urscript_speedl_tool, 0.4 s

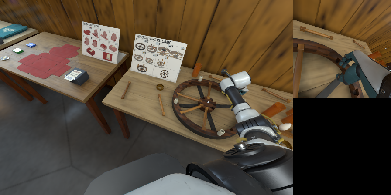R 569 621 519, 0 100 0, 88 0 48, 27, tips 15 26 125, 23 67 125, 6 68 125, -10 40 66, -21 39 59. Base. Camera 1503, 0 78 62, 100 0 0

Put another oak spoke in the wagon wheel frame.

speedl(in_tool([0.000, 0.000, 0.000, 0.00, 0.00, 0.00]), a=5)
rq_move(182)
set_thumb([0.000, 0.000, 0.000])
set_index([0.000, 0.000, 0.000])
set_middle([0.000, 0.000, 0.000])
set_ring([0.000, 0.000, 0.000])
set_little([0.000, 0.000, 0.000])
set_base([-0.100, -0.170, 0.252])
